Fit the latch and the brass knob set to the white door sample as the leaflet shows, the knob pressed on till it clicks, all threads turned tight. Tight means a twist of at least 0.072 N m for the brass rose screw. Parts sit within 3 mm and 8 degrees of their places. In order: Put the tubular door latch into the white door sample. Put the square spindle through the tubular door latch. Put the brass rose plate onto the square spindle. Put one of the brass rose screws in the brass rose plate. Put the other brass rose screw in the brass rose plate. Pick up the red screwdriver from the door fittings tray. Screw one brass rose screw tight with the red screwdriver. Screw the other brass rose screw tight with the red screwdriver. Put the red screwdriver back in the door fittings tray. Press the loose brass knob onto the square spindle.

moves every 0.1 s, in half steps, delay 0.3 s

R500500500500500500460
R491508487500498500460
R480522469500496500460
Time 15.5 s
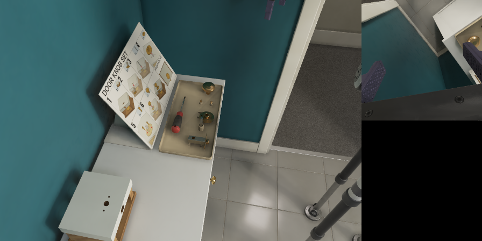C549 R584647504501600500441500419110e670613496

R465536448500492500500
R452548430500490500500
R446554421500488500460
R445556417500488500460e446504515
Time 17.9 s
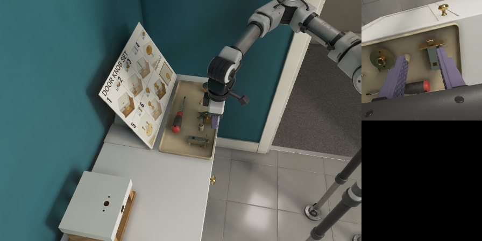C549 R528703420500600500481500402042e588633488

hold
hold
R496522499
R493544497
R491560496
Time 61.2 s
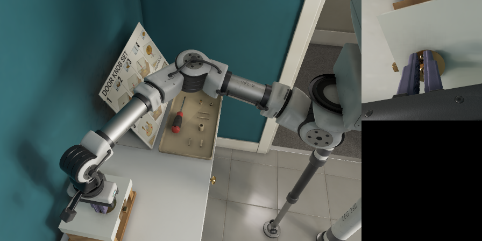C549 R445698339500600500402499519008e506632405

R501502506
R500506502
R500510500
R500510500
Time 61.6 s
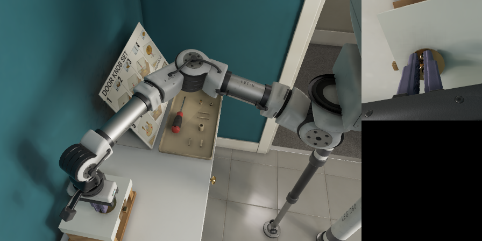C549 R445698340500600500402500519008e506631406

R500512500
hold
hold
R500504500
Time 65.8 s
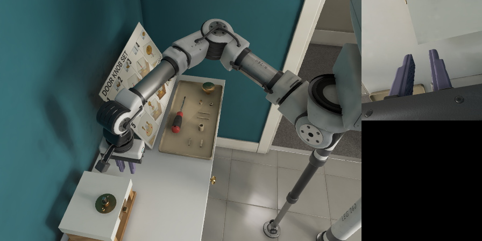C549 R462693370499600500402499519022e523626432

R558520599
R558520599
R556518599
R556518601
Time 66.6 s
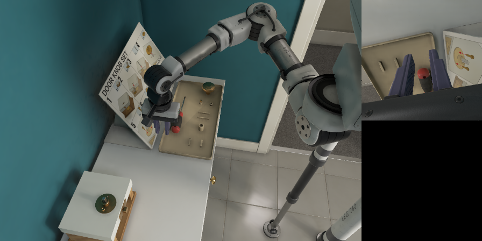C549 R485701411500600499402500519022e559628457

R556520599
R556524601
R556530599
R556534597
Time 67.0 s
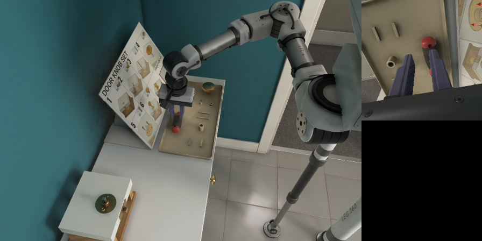C549 R497705431500600500402500519022e578629462

R555538595
R553542594
R550542588
R541536574
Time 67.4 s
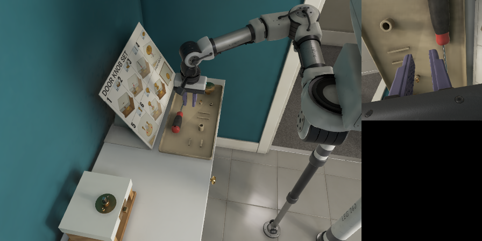C549 R509711451500600500402500519022e595633463

R533528555
R518514529
R506504511
hold
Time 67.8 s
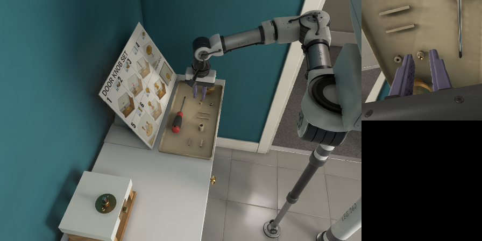C549 R518719467500600499402500519022e605637463

hold
R501518504
R502536508
R500544508
R499536504
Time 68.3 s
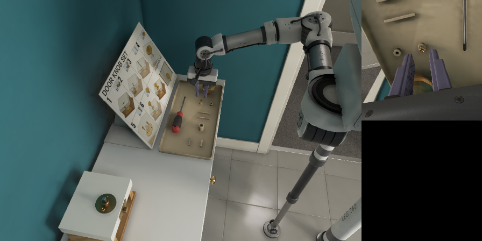C549 R519720470500600500402500519022e607638463

R500522502
hold
hold
hold
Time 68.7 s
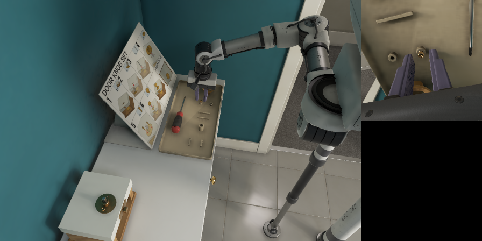C549 R520728471500600500402500519022e606642463

hold
R502500500
hold
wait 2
R500500500500500500478
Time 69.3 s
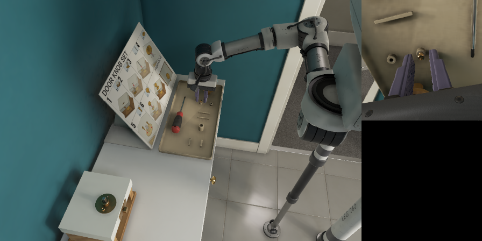C549 R520729471500600500402500519022e606643463

hold
hold
hold
hold
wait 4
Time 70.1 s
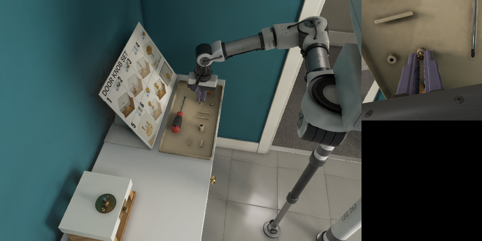C549 R520729471500600500402500519008e606643463

hold
R497474496
R494448489
R479434463
R463436436
R450438420
R449440416e451474501
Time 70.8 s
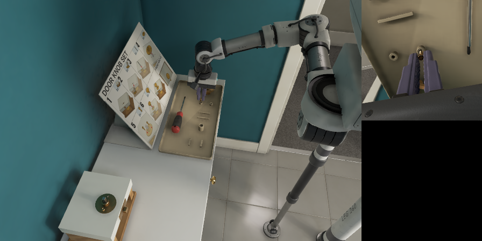C549 R519722470500600500402500519008e606638463

R449446414
R448454412
R444462409
R443470405
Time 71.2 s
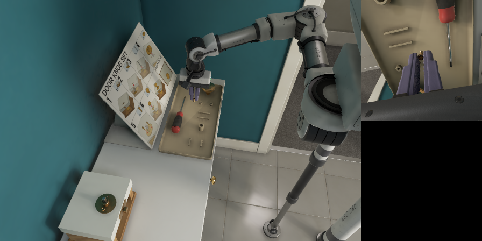C549 R510711456500600500402500519008e599633463

R442478403
R442482403
R440484404
R440484404
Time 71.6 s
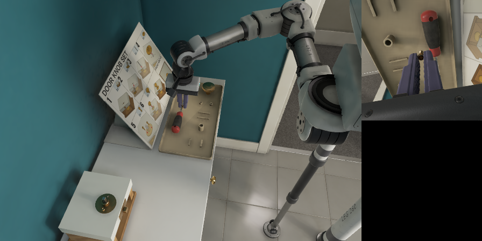C549 R499702437500600500402500519008e585629462

R440484404
R442484403
R443484405
R443484405
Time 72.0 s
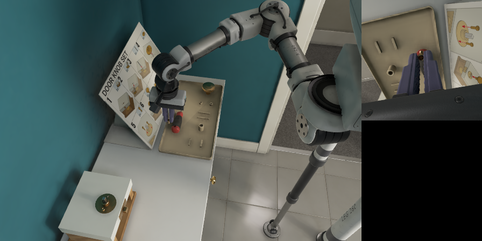C549 R487699418500600500402500519008e566626459

R440486404
R440486404
R442484403
R442484403498500500500
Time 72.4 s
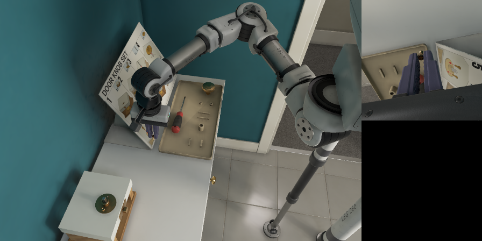C549 R475696398500600500402500519008e548625451

R442484403
R443486405
R443484405
R446484409
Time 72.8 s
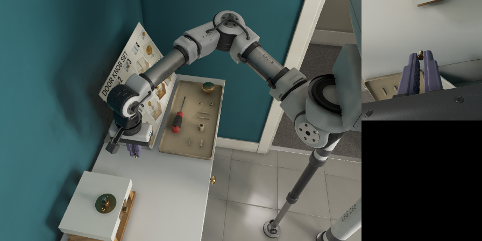C549 R463692378500600500402500519008e530624438

R454488423
R467492443
R482494471
hold
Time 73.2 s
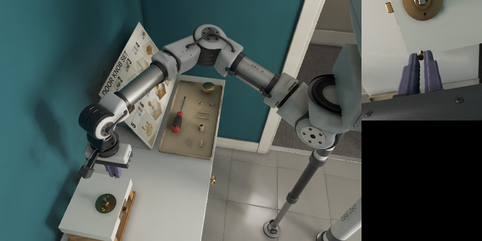C549 R452689359501600500402501519008e516625422

R498500500
hold
R500504500
R500514500
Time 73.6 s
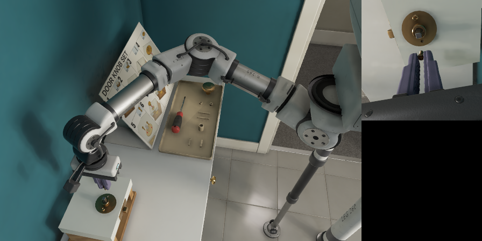C549 R447688352500600500402500519008e512625415

R500526500
R500534500
R498536500
R500532500
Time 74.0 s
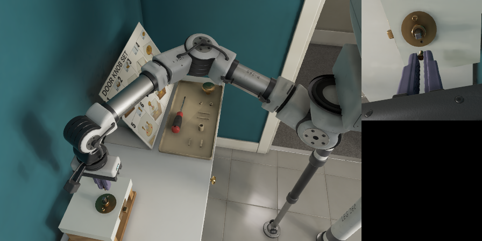C549 R447689352500600500402500519008e512626415

R500526498
R500514498
hold
hold
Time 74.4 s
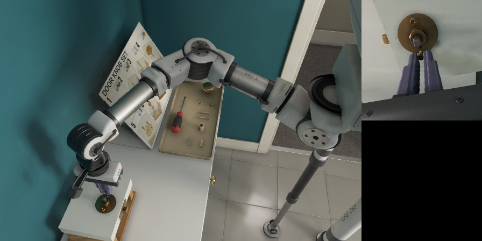C549 R447696352500600500402500519008e511629415

R500500502500502500500
hold
R500504502
R500506500
R500510500
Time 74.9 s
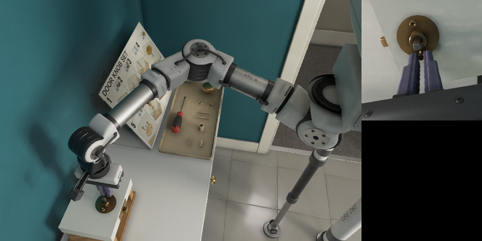C549 R447698351500600500402500519008e511630415

R500510500
hold
hold
R500498500
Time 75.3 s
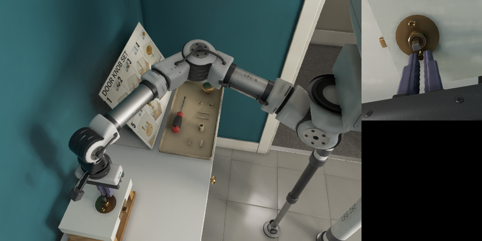C549 R447699352500600500402500520008e511631415

R500492500
R500492498
hold
R500502498
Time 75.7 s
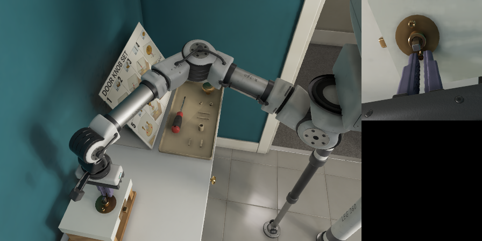C549 R447699352500600500402500520008e511631415

R500506498
R500510498
R500510500
hold
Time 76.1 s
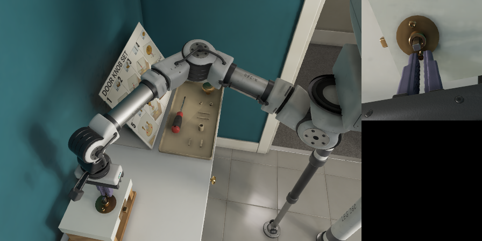C549 R447698351500600500402500520008e511630415

hold
R500498500
R500492500
R501492504
R501496506
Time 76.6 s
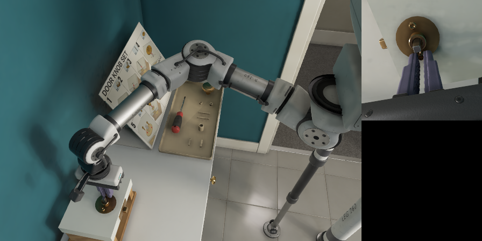C549 R447699351500600500402500520008e510631415

R501502506
R500506502
R500510500
R500512500
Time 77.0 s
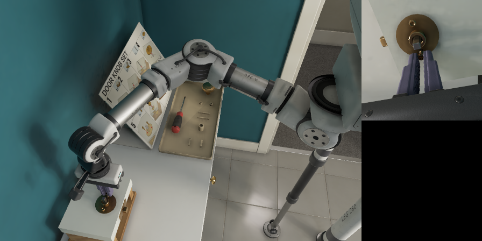C549 R447698352500600500402500520008e511630415

hold
hold
R500504500
R500498500
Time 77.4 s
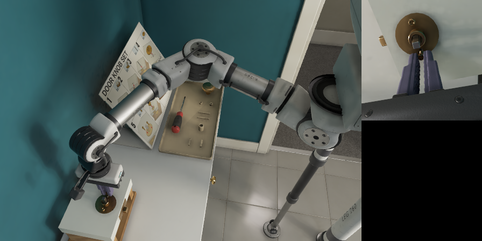C549 R447698352500600500402500520008e511630415

R500496498
R498498498
R498502498
R498508498
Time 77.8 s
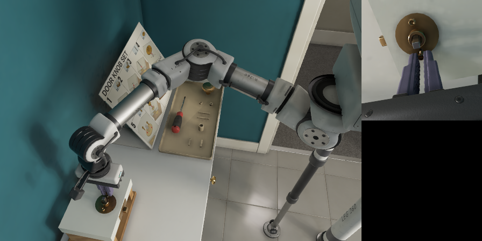C549 R447698352500600500402500520008e511630415

R500510500
R500512500
hold
hold
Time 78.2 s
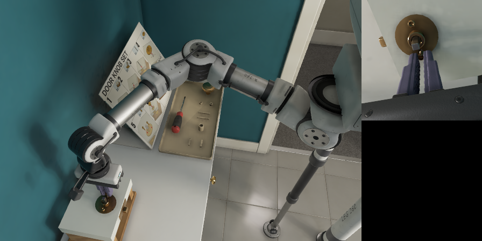C549 R447698352500600500402500520008e511630415

R500504500
R500498502
R502496502
R506496499
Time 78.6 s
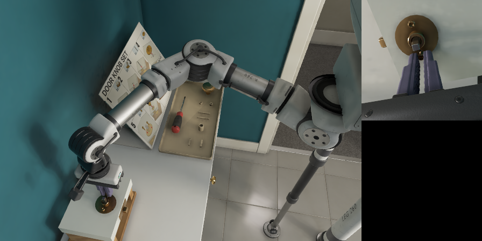C549 R447698352500600500402500520008e511631415

R506502499
R502506500
R500510500
R498512500
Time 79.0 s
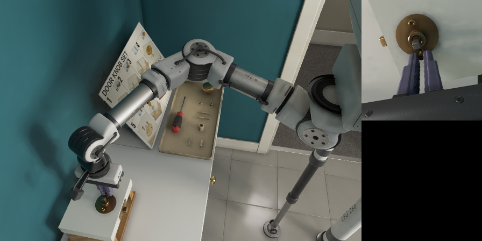C549 R447698352500600500402500520008e511630415

hold
hold
R500504500
R500498500
